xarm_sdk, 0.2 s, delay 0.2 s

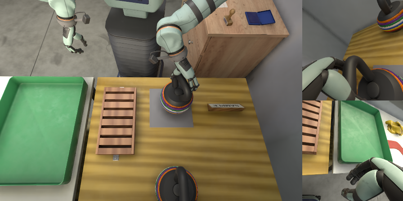R 418 -136 183, -34 23 -91, 75 -53 -41, 17, tips 13 24 104, 20 54 105, 5 54 105. L 516 299 182, 0 1 -100, -50 -87 -1, 79, tips 16 7 104, 19 -85 105, 5 -85 105. Base. Camera 855 227 715, -42 -6 -91, -17 98 2
right.set_servo_cartesian([417.7, -135.5, 183.4, -155.9, 0.2, 54.8])
right.set_gripper_position(182)
right.move_thumb(12.6, 24.4, 104.1)
right.move_index(19.6, 54.3, 105.3)
right.move_middle(5.2, 54.3, 105.0)
left.set_servo_cartesian([515.8, 298.6, 182.0, -179.6, 0.3, -29.8])
left.set_gripper_position(831)
left.move_thumb(15.7, 6.5, 104.2)
left.move_index(18.6, -85.1, 104.8)
left.move_middle(5.1, -84.7, 105.3)
base.move(0.0, 0.0, 0.0)

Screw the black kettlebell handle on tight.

right.set_servo_cartesian([417.6, -135.4, 183.5, -155.8, 0.2, 54.8])
right.set_gripper_position(181)
right.move_thumb(12.7, 24.3, 104.2)
right.move_index(19.5, 54.2, 105.3)
right.move_middle(5.2, 54.2, 105.0)
left.set_servo_cartesian([516.1, 298.4, 181.3, -180.1, -0.1, -37.0])
left.set_gripper_position(680)
left.move_thumb(3.3, 2.3, 104.2)
left.move_index(23.6, -81.4, 105.8)
